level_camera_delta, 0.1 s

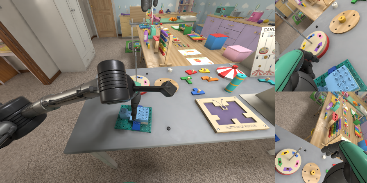R 20 9 329, 0 100 0, 8 0 100, 96, tips 15 -12 123, 21 106 124, 4 106 125, -13 107 122, -28 104 102. L -13 300 233, 3 100 1, -12 1 -99, 70, tips 15 11 123, 15 -105 124, 6 -44 74, -10 -40 66, -21 -39 59. Base. Head 5 28. Camera 403, -2 70 71, 100 2 0

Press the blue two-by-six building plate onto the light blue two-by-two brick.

R500500500 L500501501500500500499t500496501i500504501m500500500r500500500l500500500 B500500500
